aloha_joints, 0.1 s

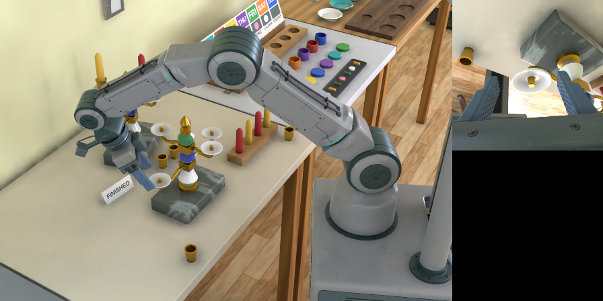R joints -8 44 -13 81 -1 80 -20, 563 -37 166, -43 -15 -89, 29 -96 3, 68. Torso joints 592. Base. Camera 233 1153 1153, 9 -79 -60, -99 -11 -1
[-0.142, 0.766, -0.234, 1.421, -0.019, 1.403, -0.342, 0.61, 0.592, 0.000, 0.000, 0.000]

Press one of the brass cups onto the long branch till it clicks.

[-0.163, 0.705, -0.240, 1.473, 0.038, 1.406, -0.242, 0.47, 0.592, 0.000, 0.000, 0.000]
